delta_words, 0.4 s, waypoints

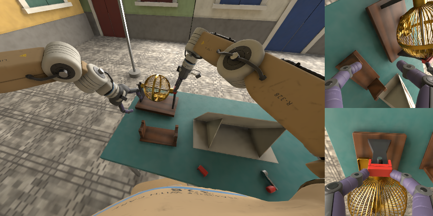R 81 410 517, -30 95 7, -26 -1 -96, 36, tips 0 -25 145, 0 28 146. L -133 392 366, 34 86 38, 55 -51 66, 63, tips 0 40 146, 0 -39 147. Base. Camera 593, 0 76 65, 100 0 0

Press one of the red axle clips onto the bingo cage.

R down 8 near 1 close 15t500528487i500457479 L right 0 open 1t500501500i500500500 B500500500
